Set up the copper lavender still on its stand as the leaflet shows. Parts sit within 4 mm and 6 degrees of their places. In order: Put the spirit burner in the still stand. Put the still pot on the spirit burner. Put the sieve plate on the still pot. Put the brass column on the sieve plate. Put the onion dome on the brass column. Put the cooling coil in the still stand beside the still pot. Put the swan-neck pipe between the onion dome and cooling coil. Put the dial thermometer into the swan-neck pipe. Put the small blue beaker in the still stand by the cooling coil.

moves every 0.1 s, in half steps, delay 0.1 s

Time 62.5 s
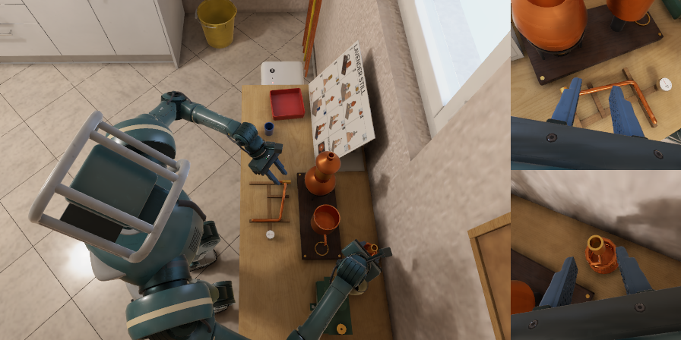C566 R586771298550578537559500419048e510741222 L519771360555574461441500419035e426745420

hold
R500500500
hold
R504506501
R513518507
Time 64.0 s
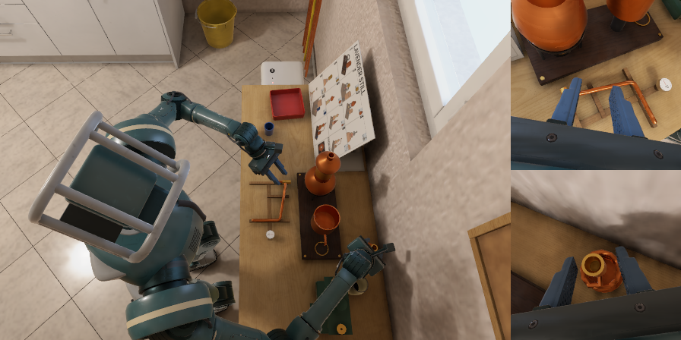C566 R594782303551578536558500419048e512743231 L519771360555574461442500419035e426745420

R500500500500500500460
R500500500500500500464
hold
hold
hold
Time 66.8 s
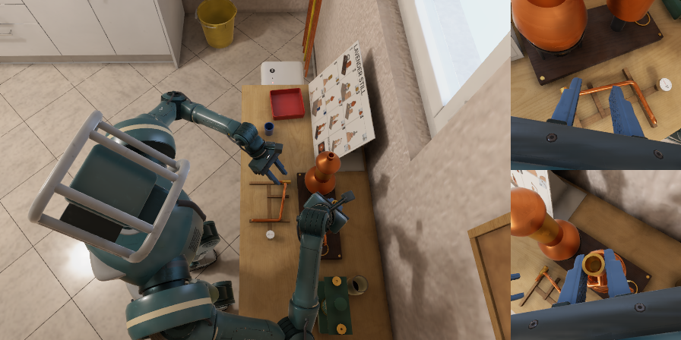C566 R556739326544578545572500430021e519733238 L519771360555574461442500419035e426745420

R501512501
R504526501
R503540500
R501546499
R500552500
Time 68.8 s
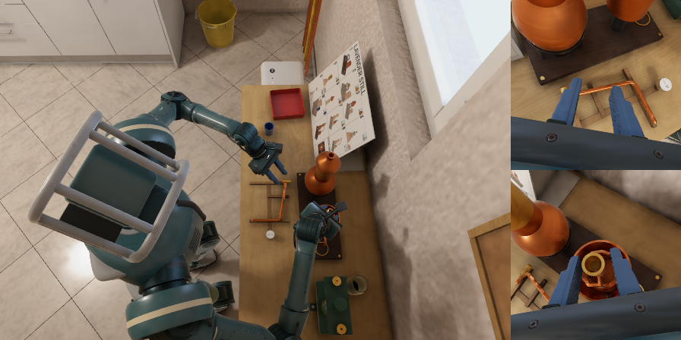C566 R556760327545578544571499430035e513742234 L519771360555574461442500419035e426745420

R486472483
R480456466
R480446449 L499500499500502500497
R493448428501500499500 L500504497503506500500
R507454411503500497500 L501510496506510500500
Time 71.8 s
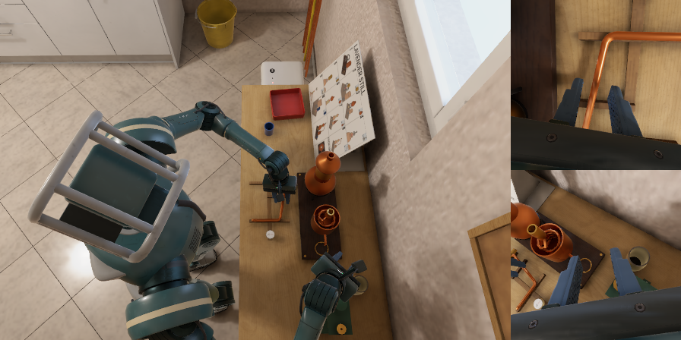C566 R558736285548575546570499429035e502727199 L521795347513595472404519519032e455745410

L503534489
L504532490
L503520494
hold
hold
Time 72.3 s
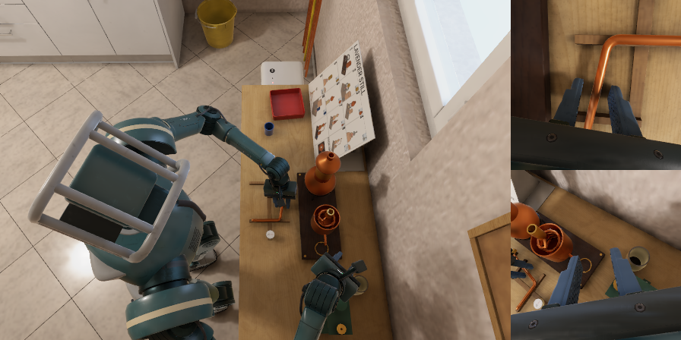C566 R558736285548575546570499429035e502727199 L521802345513595472404519519032e455747407

L500500500500500500468
hold
hold
hold
hold
hold
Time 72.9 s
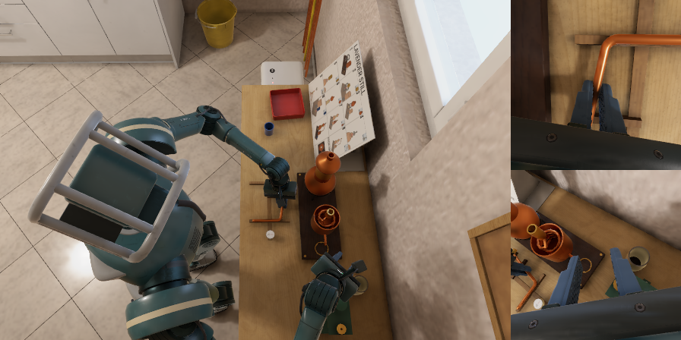C566 R558736285548575546570499429035e502727199 L521802345513595472404519519009e455747407

hold
hold
L500484500
L500466500
L503442500500500497500
L507426499500500492500
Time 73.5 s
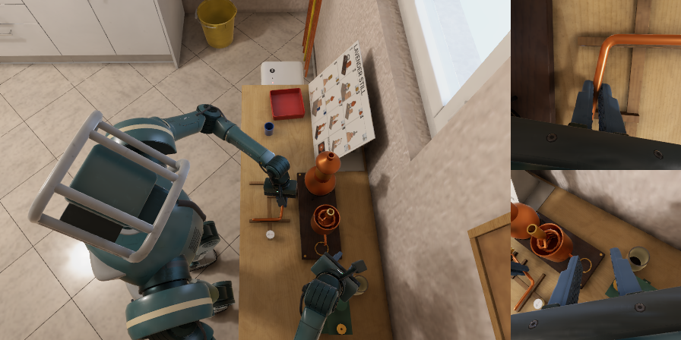C566 R558736285548575546570499429035e502727199 L521798345513595472404519519009e455746408

L514410497500500480500
L520404494500500469500
L524400496499502465500
L525396494499502462500
L525398494499500462500e500484514
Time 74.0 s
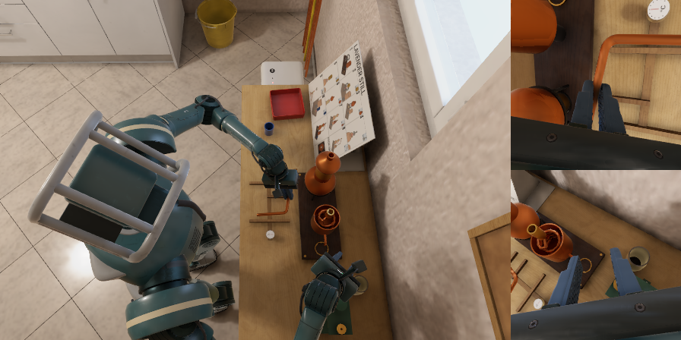C566 R558736285548575546570499429035e502727199 L526773345534590472411541520009e456740413

L525396494499500462500e503486508
L524396496500500463500
L524394496500500463500
L524394496499500462500
L524394496499500462500
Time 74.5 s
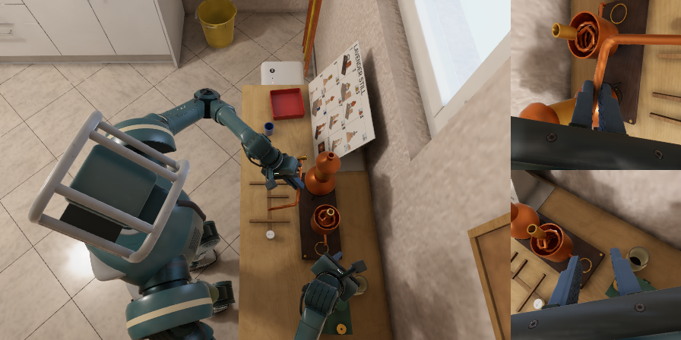C566 R558736285548575546570499429035e502727199 L532746343562573471429568519009e457735416

L523392494499500462500
L521392493500502463500
L521394493500502463500
L523394494499500462500
L523408494499500462500
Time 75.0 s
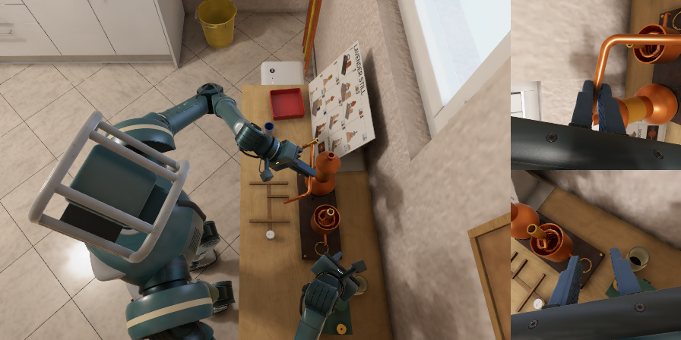C566 R558736285548575546570499429035e502727199 L538718342583547471457588519009e461729416

L525426494499500462500
L530454493499500462500
L533482493499500465500
L525502494500500475500e487542484
L516510496500500483500e489540483
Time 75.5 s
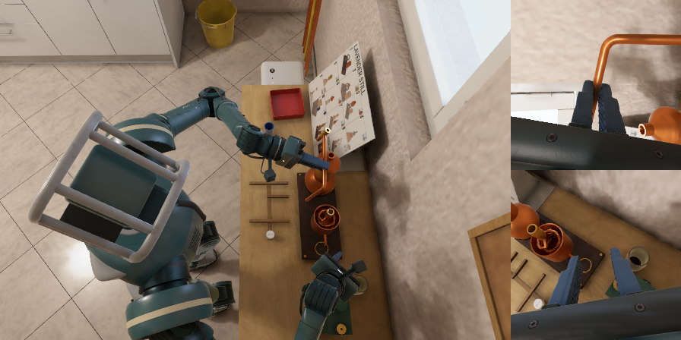C566 R558736285548575546570499429035e502727199 L545705341594518470487598518009e462731414

L510506479501504487500e496568451
L507500467503508486500e493628377
L511512489500502489500e471662308
L513524510499498493500e457632302
R500500500 L511524508499498493500e460580328
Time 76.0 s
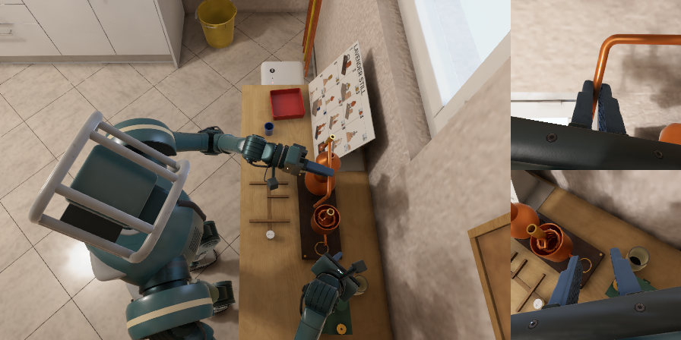C566 R558737285548575546570499429035e503727199 L548707338595507469498598518009e459756391

L516526499499498487500e460546361
L528544494499498479500e448534417
L534554491499498473500e448524473
L525546494500500477500e460514500
L516528496500500486500e477508500
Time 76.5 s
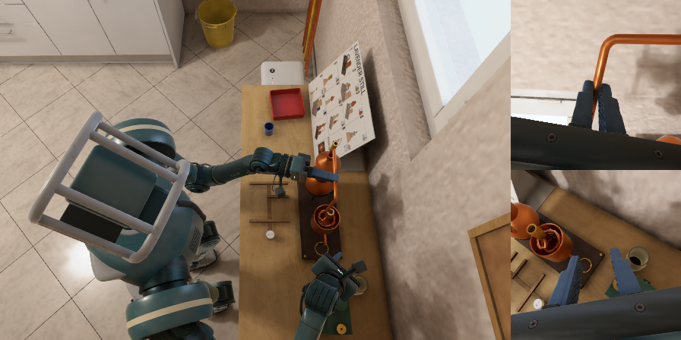C566 R558737285548575546570499429035e503727199 L554717338595492470514598517009e447770362

L507512499e492502497
hold
hold
L501508507500498497500
L501518513500496497500e486506494
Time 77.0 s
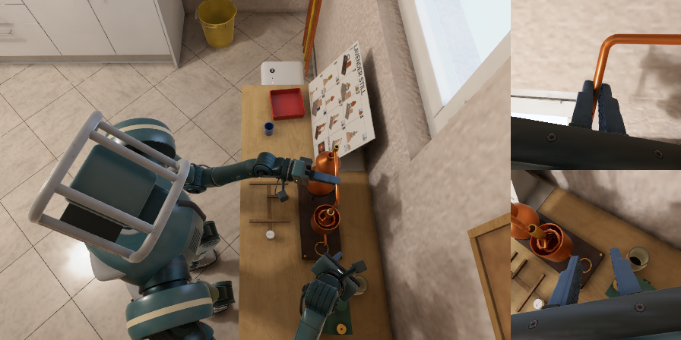C566 R558737285548575546570499429035e502727199 L556719338595488471518597517009e444771362

L500526511e482506490
L500526506e484504490
L501526501e486504492
L500522500e487504493
L500514500e493502496
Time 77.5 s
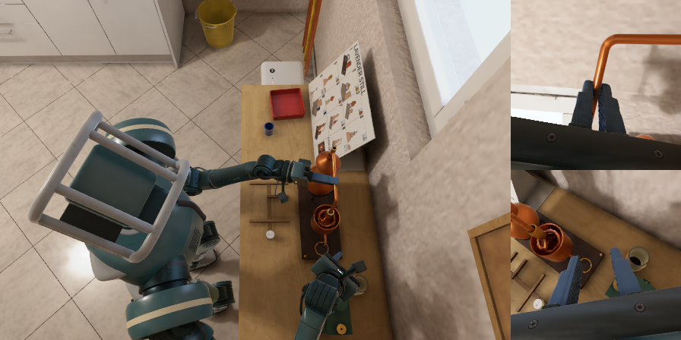C566 R558737285548575546570499429035e502727199 L556726340595487472519597518009e441772360

hold
L500502500
hold
L500502500500500500514
hold
hold
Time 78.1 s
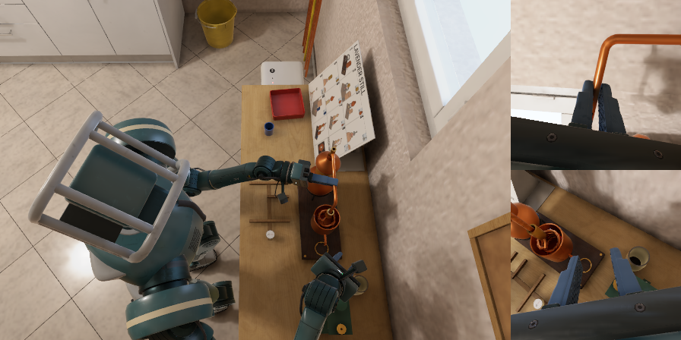C566 R558737285548575546570499429035e502727199 L556727340595487472519596518009e440772360

hold
L497498500
L484500504
L467504510
L451506521497500503500
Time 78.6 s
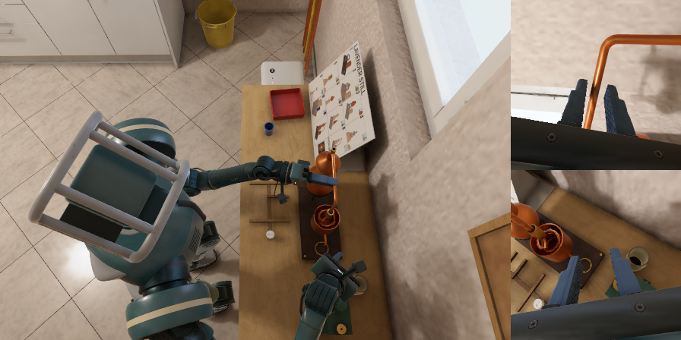C566 R558737285548575546570499429035e502727199 L555727340595487472519597518023e438773360

R499502501500498500522 L443506531494498506500
R492510506500496500500 L455506540487496513500
R482522510500494500500 L473506547482494518500
R466542520501490499500 L483504554479494524500
R453558530501486499500 L483504559476494527500
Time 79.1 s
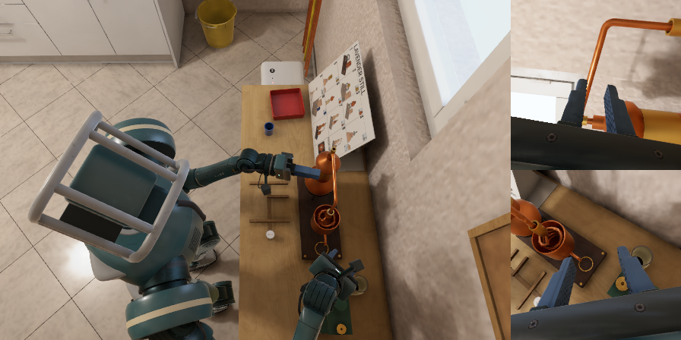C566 R556739286546575548572499431057e502728198 L543729349597493476510599511023e428775360

R442568535501482499500 L483508559475492528500
R439570538503480500500 L486512554475490528500
R436574538503480500500 L487518547475490528500
R435576540501480499500 L487524541475492528500e511498517
R435574540501480499500 L489528537475492528500e510498521
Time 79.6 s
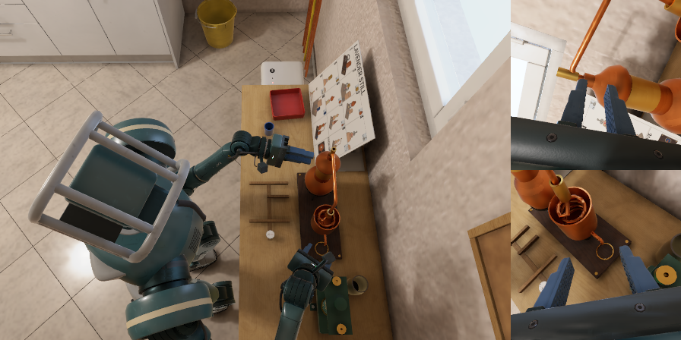C566 R542756295539573556582500443057e495735197 L539732363598512482485598488023e431774358

R436574538501480499500 L490530533477492528500e514498508
R436574538501480501500 L492534525476492530500
R436574538503480500500 L490538521475492528500
R438574537501480499500 L492538520475490528500
R435574537501480499500 L490540521475490528500
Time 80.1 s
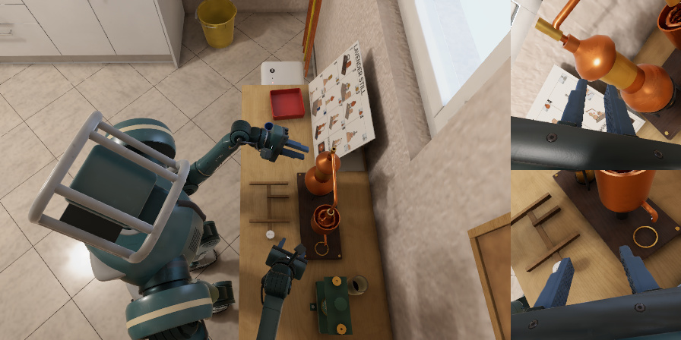C566 R525775305529572563591500459057e488744199 L536740371593533483463586464023e435774360

R439570535501482499500 L492538520475492528500e511498523
R445564533503484500500 L490538521475492528500e510498533
R459548524501488501500 L490538521476492530500e513496524
R473532516500492500500 L490538518476492530500e518494510
R487516507 L490536518475492528500
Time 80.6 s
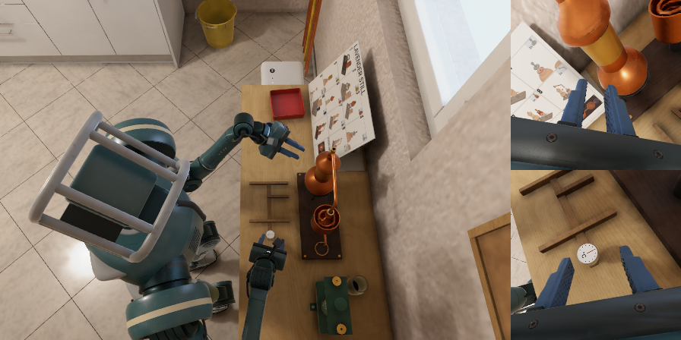C566 R510792314519571568596500473057e482753204 L534751376584551480448563443023e438773364

R494506503500498500500 L490536518475492528500e511494523
L490536518475492528500e501494547
L489538520476492530500e493494561
L489536520475492528500e490492564
L489534520475492528500e497490551
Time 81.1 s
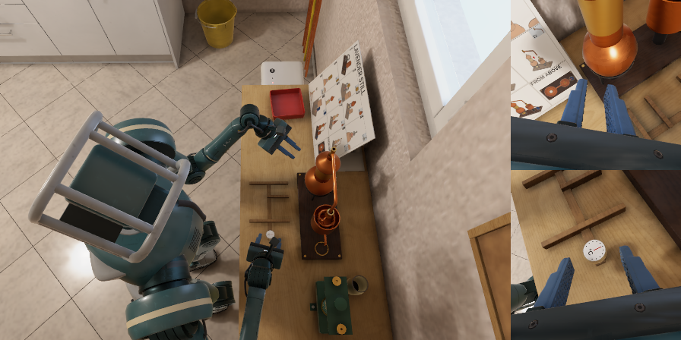C566 R508794315518571568597500475057e481753204 L531760381570565472440534427023e440771373

L487532518476492527500e500490540
L490530516479492524500e499490535
L493524513483494520500e500492525
L494516508489496514500
hold
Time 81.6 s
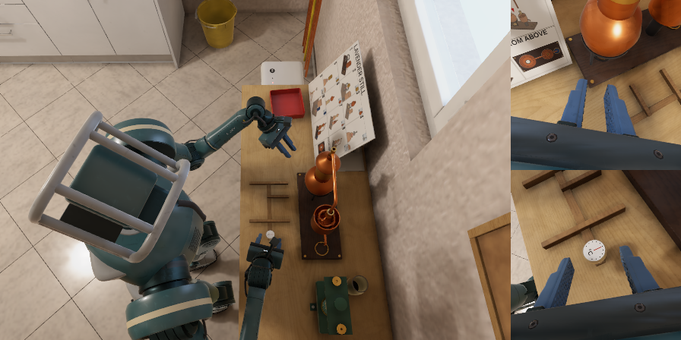C566 R508794315518571568597500475057e482753204 L529768385557573462441504420023e439769383

L499502501
hold
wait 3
R501506507
R501512516
R504520521
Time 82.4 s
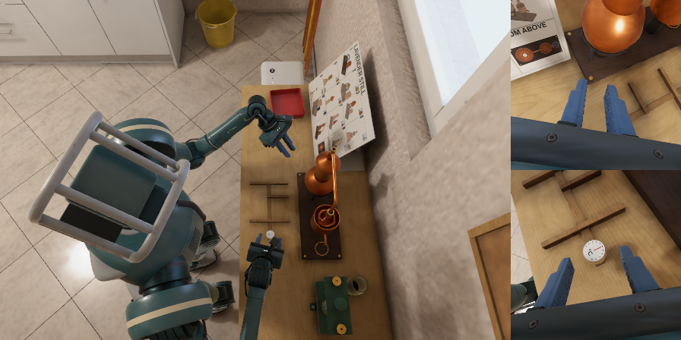C566 R508795315518571568597500475057e482754205 L528769385555574461441501419023e439768384

R504522521
R504520518
R503516517
R501510510
hold
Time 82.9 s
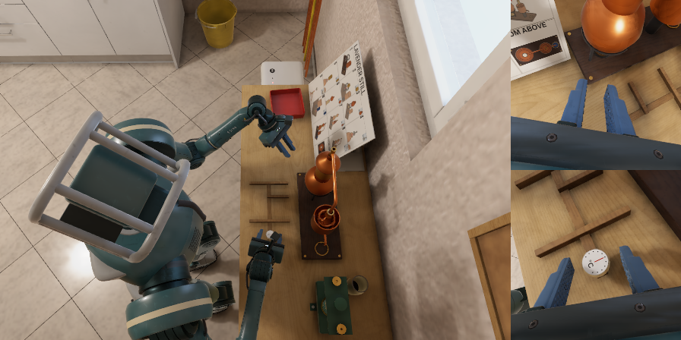C566 R509800320518571568597500475057e482758210 L528769385555574461441501419023e439768384

hold
R501500499500500500460
R501500499500500500460
R500500500500500500460
R500500500500500500460
R500500500500500500461
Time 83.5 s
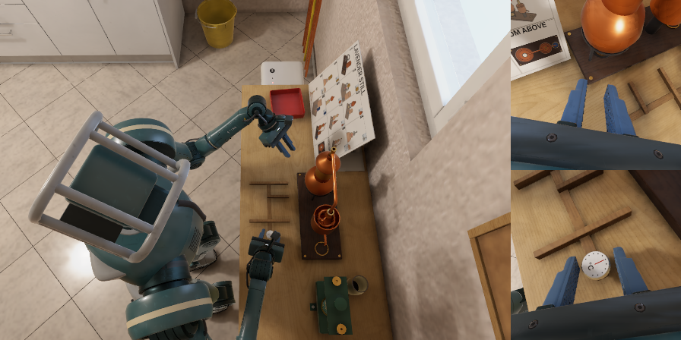C566 R510800321518571568597500475039e482758211 L528769385555574461441501419023e439768384

hold
hold
hold
R500484500
R500466500
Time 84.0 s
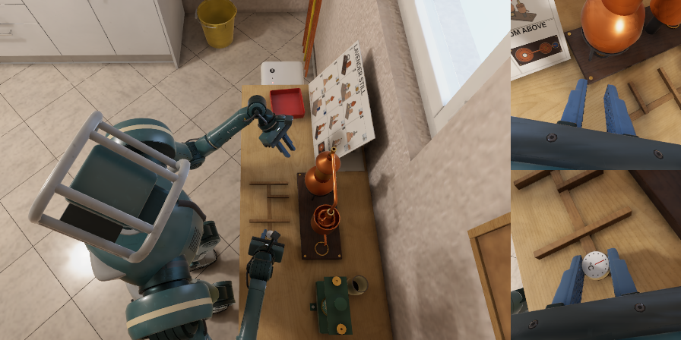C566 R509800321518571568597500475030e482758211 L528769385555574461441501419023e439768384

R504442504
R511426508
R524412518
R534408528
R540404534
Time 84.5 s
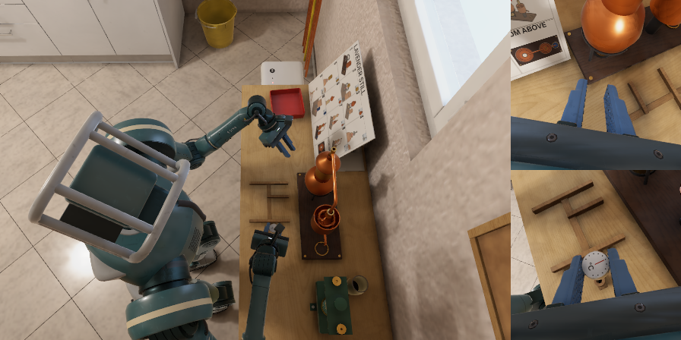C566 R513782323518571568597500475030e487756213 L528769385555574461441501419023e439768384

R540404534e567478549
R541404532
R541404532
R541402532
R541404532
